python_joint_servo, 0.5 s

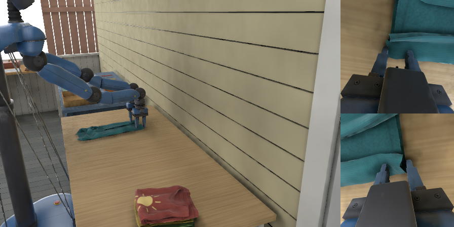R joints -11 44 43 3 -89 -75, 658 -95 23, -3 4 -100, 100 -7 -3, 40. L joints -16 56 20 3 -78 -78, 666 39 23, -5 -3 -100, -100 7 5, 40. Torso joints 667. Base. Camera -13 -1864 753, 43 84 -33, 89 -46 -3
right.servo_j([-0.190, 0.776, 0.748, 0.044, -1.548, -1.314])
right.gripper.move(0.040)
left.servo_j([-0.277, 0.974, 0.355, 0.044, -1.366, -1.368])
left.gripper.move(0.040)
torso.move(0.667)
base.move(0.000, 0.000, 0.000)

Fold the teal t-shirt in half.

right.servo_j([-0.191, 0.780, 0.720, 0.044, -1.525, -1.314])
left.servo_j([-0.278, 1.023, 0.242, 0.044, -1.302, -1.371])
